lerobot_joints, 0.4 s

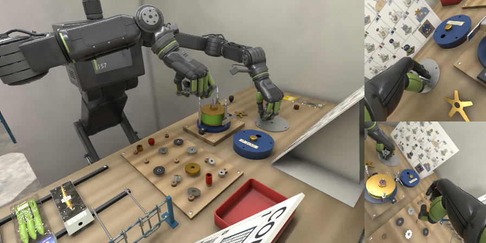R joints 95 20 -83 94 -113 74 -129, 532 25 174, 0 1 -100, 91 42 0, 16, tips 17 25 106, 17 69 108, 6 43 74, -10 40 66, -21 39 59. L joints 63 55 -64 83 68 -56 10, 589 325 19, -1 1 -100, -96 28 1, 2, tips 15 -38 125, 24 -53 125, 6 -56 125, -10 -40 65, -21 -39 58. Torso joints 358. Base. Camera 919 -343 408, -67 55 -49, 66 75 -7
{"right_j1.pos": 94.8, "right_j2.pos": 19.9, "right_j3.pos": -82.6, "right_j4.pos": 93.5, "right_j5.pos": -113.2, "right_j6.pos": 73.9, "right_j7.pos": -128.7, "right_grip.pos": 17, "right_thumb_x.pos": 16.9, "right_thumb_y.pos": 25.2, "right_thumb_z.pos": 106.3, "right_index_x.pos": 17.0, "right_index_y.pos": 69.1, "right_index_z.pos": 107.9, "right_middle_x.pos": 6.1, "right_middle_y.pos": 43.5, "right_middle_z.pos": 73.8, "right_ring_x.pos": -10.2, "right_ring_y.pos": 40.5, "right_ring_z.pos": 66.1, "right_little_x.pos": -21.0, "right_little_y.pos": 38.5, "right_little_z.pos": 59.3, "left_j1.pos": 62.7, "left_j2.pos": 55.2, "left_j3.pos": -63.5, "left_j4.pos": 83.4, "left_j5.pos": 68.2, "left_j6.pos": -55.8, "left_j7.pos": 10.2, "left_grip.pos": 2, "left_thumb_x.pos": 14.9, "left_thumb_y.pos": -38.0, "left_thumb_z.pos": 124.6, "left_index_x.pos": 23.6, "left_index_y.pos": -53.0, "left_index_z.pos": 125.3, "left_middle_x.pos": 6.4, "left_middle_y.pos": -56.3, "left_middle_z.pos": 125.4, "left_ring_x.pos": -9.9, "left_ring_y.pos": -40.2, "left_ring_z.pos": 65.0, "left_little_x.pos": -21.4, "left_little_y.pos": -39.4, "left_little_z.pos": 58.4, "t1.pos": 357.5, "forward.pos": 0.0, "left.pos": 0.0, "turn_left.pos": 0.0}

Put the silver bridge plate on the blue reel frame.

{"right_j1.pos": 94.8, "right_j2.pos": 20.0, "right_j3.pos": -82.6, "right_j4.pos": 93.7, "right_j5.pos": -113.3, "right_j6.pos": 74.0, "right_j7.pos": -128.6, "right_grip.pos": 17, "right_thumb_x.pos": 16.8, "right_thumb_y.pos": 25.1, "right_thumb_z.pos": 106.3, "right_index_x.pos": 17.6, "right_index_y.pos": 69.3, "right_index_z.pos": 108.0, "right_middle_x.pos": 6.1, "right_middle_y.pos": 43.5, "right_middle_z.pos": 73.7, "right_ring_x.pos": -10.3, "right_ring_y.pos": 40.4, "right_ring_z.pos": 65.3, "right_little_x.pos": -20.5, "right_little_y.pos": 38.6, "right_little_z.pos": 59.4, "left_j1.pos": 63.9, "left_j2.pos": 55.5, "left_j3.pos": -63.0, "left_j4.pos": 84.1, "left_j5.pos": 68.6, "left_j6.pos": -57.5, "left_j7.pos": 10.4, "left_grip.pos": 0, "left_thumb_x.pos": 15.8, "left_thumb_y.pos": -47.4, "left_thumb_z.pos": 121.8, "left_index_x.pos": 23.1, "left_index_y.pos": -50.2, "left_index_z.pos": 123.6, "left_middle_x.pos": 6.3, "left_middle_y.pos": -52.0, "left_middle_z.pos": 123.6, "left_ring_x.pos": -9.8, "left_ring_y.pos": -40.1, "left_ring_z.pos": 60.8, "left_little_x.pos": -20.9, "left_little_y.pos": -39.4, "left_little_z.pos": 55.2, "t1.pos": 357.5, "forward.pos": 0.0, "left.pos": 0.1, "turn_left.pos": 0.0}
